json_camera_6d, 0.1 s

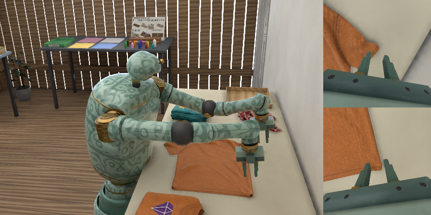R 375 279 1439, 13 92 38, 98 -5 -20, 33. L 509 165 1714, 15 92 37, 97 -7 -22, 30. Base. Camera 919, -3 -92 -40
{"right": {"position": [0.375, 0.279, 1.439], "rotation": [0.163, -0.398, 0.903, 0.978, -0.054, -0.200], "gripper": 0.033}, "left": {"position": [0.509, 0.165, 1.714], "rotation": [0.172, -0.395, 0.902, 0.973, -0.075, -0.219], "gripper": 0.030}, "base": [0.000, 0.000, 0.000]}

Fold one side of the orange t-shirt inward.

{"right": {"position": [0.375, 0.282, 1.437], "rotation": [0.163, -0.399, 0.902, 0.979, -0.050, -0.199], "gripper": 0.033}, "left": {"position": [0.509, 0.167, 1.714], "rotation": [0.172, -0.396, 0.902, 0.974, -0.071, -0.217], "gripper": 0.030}, "base": [0.000, 0.000, 0.000]}
